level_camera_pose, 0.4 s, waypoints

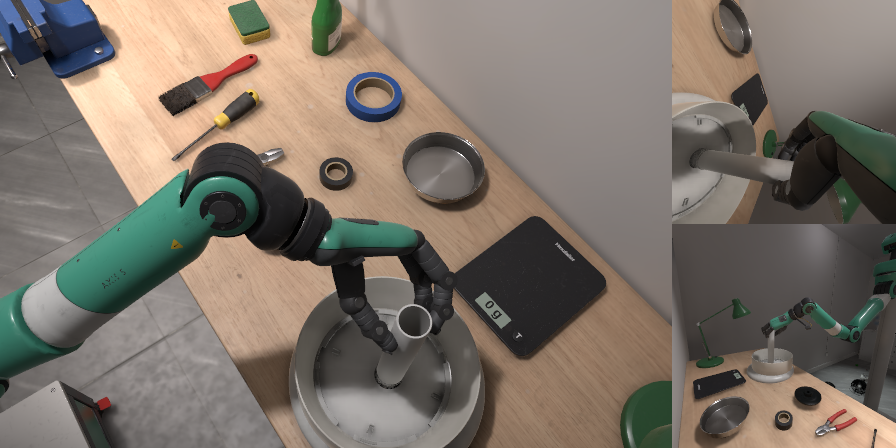R 101 601 202, 40 65 -65, 85 0 52, 32, tips 21 29 153, 30 82 154, 5 81 154. Camera 837, 3 87 49, 100 -3 0
R525650300540565435585500552032t500500500i500500500m500500500

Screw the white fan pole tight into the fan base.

R526650301507564424600500508017t504532490i500479493m501489496
